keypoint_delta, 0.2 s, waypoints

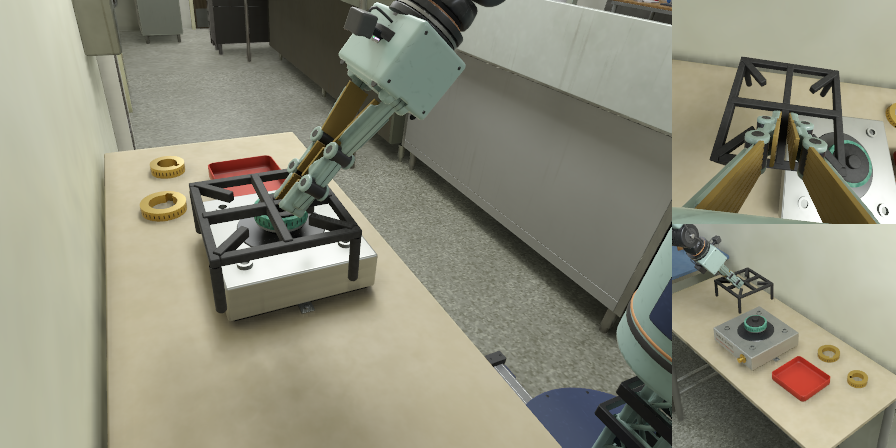R -36 291 506, -57 79 -22, -37 -1 93, 10. Base. Camera 514, 3 55 83, 100 -5 0

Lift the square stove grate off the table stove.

R503518453496498505503498486 B500500500
